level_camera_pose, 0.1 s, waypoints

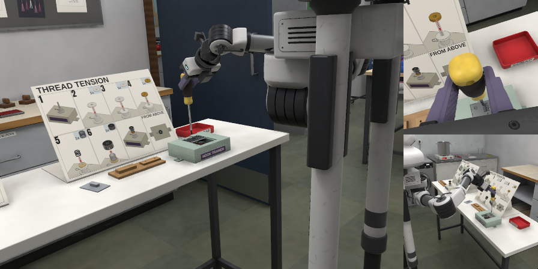R -58 182 1228, -48 61 63, 79 -1 61, 32. Camera 1259, -2 28 96, 100 7 0
R486546557452561563579499561032

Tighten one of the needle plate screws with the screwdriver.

R490545561424561521526500597001
